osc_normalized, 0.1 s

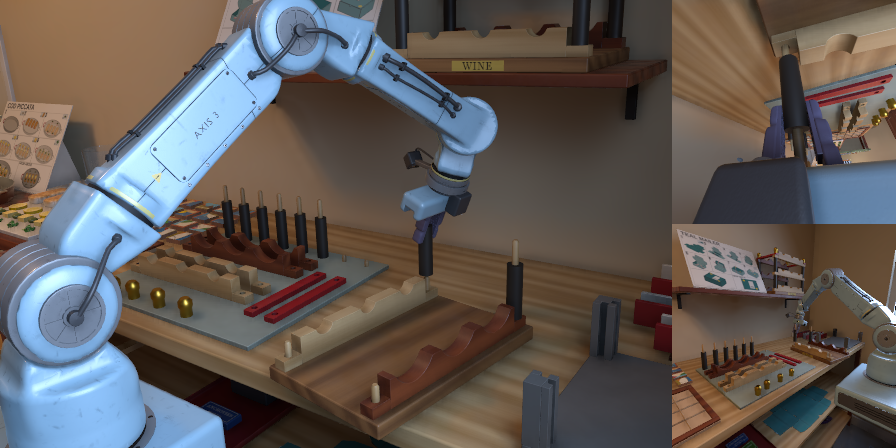R 649 -120 140, 6 37 -93, -99 16 0, 22. Camera -258 -655 492, 74 60 -30, 61 -79 -6

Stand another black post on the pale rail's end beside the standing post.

[-0.002, 0.001, -0.023, 0.000, 0.000, 0.000, 0.99]
